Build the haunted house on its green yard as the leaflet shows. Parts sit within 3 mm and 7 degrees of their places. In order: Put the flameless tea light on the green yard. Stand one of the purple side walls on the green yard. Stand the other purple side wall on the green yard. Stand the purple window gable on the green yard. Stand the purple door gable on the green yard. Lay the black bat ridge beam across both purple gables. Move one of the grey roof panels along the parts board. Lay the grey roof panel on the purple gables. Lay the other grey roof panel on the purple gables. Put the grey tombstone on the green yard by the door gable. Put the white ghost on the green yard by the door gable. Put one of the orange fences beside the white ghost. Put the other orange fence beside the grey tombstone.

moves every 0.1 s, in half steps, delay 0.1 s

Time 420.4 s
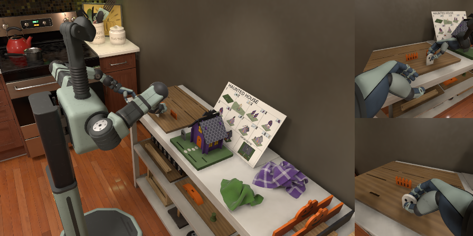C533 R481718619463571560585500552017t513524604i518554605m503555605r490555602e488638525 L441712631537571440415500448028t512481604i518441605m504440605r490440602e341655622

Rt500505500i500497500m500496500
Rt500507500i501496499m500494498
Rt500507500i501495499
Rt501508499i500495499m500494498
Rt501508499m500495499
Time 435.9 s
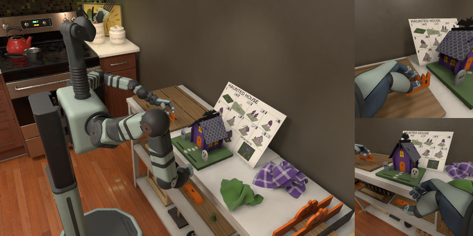C533 R513712481463570561585501552028t513519604i518559605m503560606r490561602e491618435 L501709593545568442415513449001t513465604i518451605m504452603r490445602e394673635

L520498380504502484500e563552474
L528500382504500484500e576556461
L532500379504500484500e582558452
L534502380504502484500e584558438
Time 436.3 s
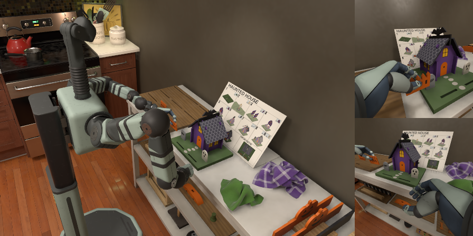C533 R513713481463570560585501552028t513519604i518559605m503560606r490561602e491618435 L505708568552565444416524451001t513465604i518451605m504452603r490445602e406683630

L537504383504502484500e583554428
L543504388504500484500e584546417
L549506388504500484500e584536409
L550510398504500486500e575526408
